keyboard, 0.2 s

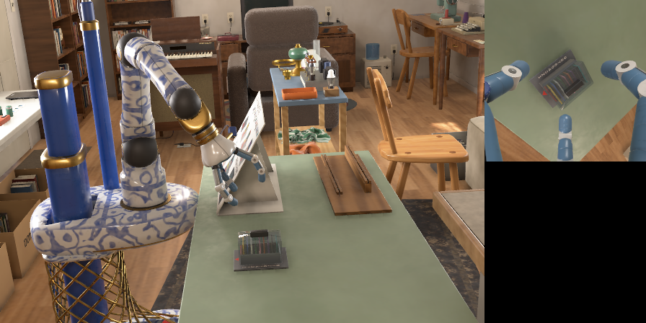R -34 554 1430, 48 88 0, 45 -25 -86, 89, tips 0 -52 147, 45 26 147, -45 26 147. Base. Camera 721, -2 32 95, 100 6 0

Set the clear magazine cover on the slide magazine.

esc
